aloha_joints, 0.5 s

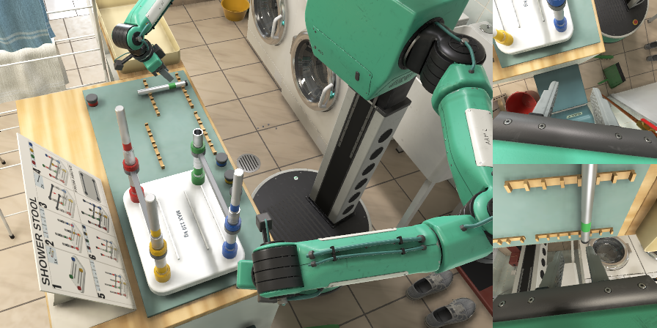R joints 58 66 -79 93 -87 99 -148, 437 -447 948, -53 5 -85, -8 -100 -1, 34. L joints 85 52 -89 77 106 -91 -101, 642 362 1098, -19 -26 -95, -81 58 0, 50. Torso joints 778. Base. Camera 921 592 1906, -41 -48 -78, -82 56 8
[1.489, 0.907, -1.545, 1.335, 1.850, -1.582, -1.770, 0.46, 1.006, 1.147, -1.378, 1.626, -1.520, 1.735, -2.589, 0.31, 0.778, 0.000, 0.000, 0.000]

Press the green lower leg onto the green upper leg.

[1.489, 0.909, -1.545, 1.339, 1.850, -1.582, -1.769, 0.46, 0.973, 1.071, -1.401, 1.369, -1.419, 1.855, -2.659, 0.31, 0.778, 0.000, 0.000, 0.000]
